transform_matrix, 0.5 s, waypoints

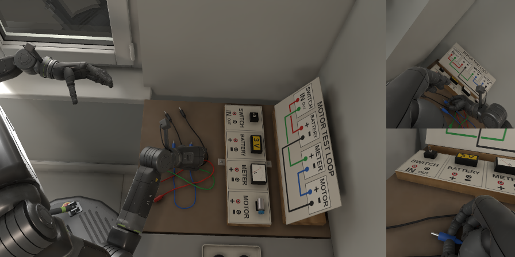R 519 -75 0, 31 45 -84, 82 -57 0, 1, tips 17 34 107, 19 55 109, 6 45 63, -10 41 57, -21 41 52. L 309 166 190, 7 -99 -15, -100 -7 -6, 96, tips 15 12 123, 21 -106 124, 4 -106 125, -13 -107 122, -28 -104 102. Base. Camera 132 -564 1202, 31 40 -86, 84 -54 6
right matrix: 0.480 0.820 0.312 0.519 0.688 -0.573 0.446 -0.075 0.544 0.000 -0.839 0.000; gripper: 0.001; thumb: 0.017 0.034 0.107; index: 0.019 0.055 0.109; middle: 0.006 0.045 0.063; ring: -0.010 0.041 0.057; little: -0.021 0.041 0.052
left matrix: -0.051 -0.996 0.075 0.309 -0.152 -0.066 -0.986 0.166 0.987 -0.061 -0.148 0.190; gripper: 0.096; thumb: 0.015 0.012 0.123; index: 0.021 -0.106 0.124; middle: 0.004 -0.106 0.125; ring: -0.013 -0.107 0.122; little: -0.028 -0.104 0.102
base: 0.000 0.000 0.000

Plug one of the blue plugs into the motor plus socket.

right matrix: 0.480 0.838 0.260 0.516 0.735 -0.546 0.401 -0.084 0.478 -0.001 -0.878 0.033; gripper: 0.000; thumb: 0.018 0.043 0.102; index: 0.021 0.045 0.104; ring: -0.010 0.043 0.055; little: -0.021 0.042 0.051
left matrix: -0.050 -0.996 0.075 0.309 -0.152 -0.066 -0.986 0.166 0.987 -0.061 -0.148 0.190
